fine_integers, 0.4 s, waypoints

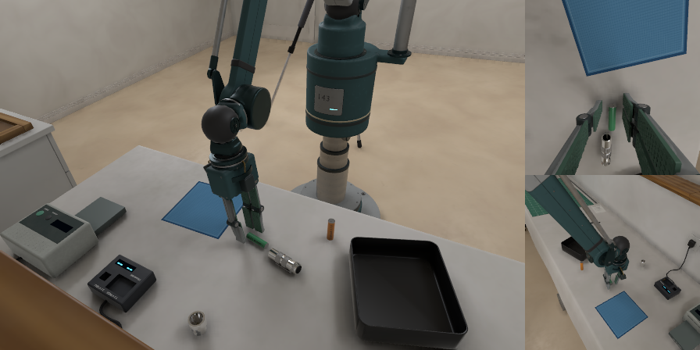R 879 55 34, 3 14 -99, -98 17 0, 44. Camera 1394 439 687, -68 -43 -60, -49 87 -6
87853,5455,3399,-19470,23182,1393,4425

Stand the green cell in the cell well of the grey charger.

87832,5563,2726,-19472,23213,1405,4425
